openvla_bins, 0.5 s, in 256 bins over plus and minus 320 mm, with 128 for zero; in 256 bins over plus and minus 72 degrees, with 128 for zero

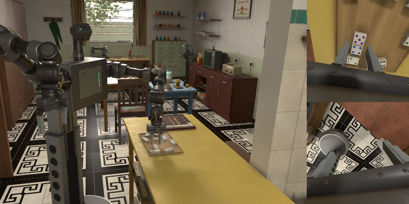R -395 93 1063, -2 96 28, -41 25 -88, 110. L 16 249 1636, -2 96 27, 98 -4 20, 38. Base. Camera 734, 2 -96 -28

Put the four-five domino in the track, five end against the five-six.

128 128 128 128 128 128 255 128 134 130 128 128 128 89 128 128 128
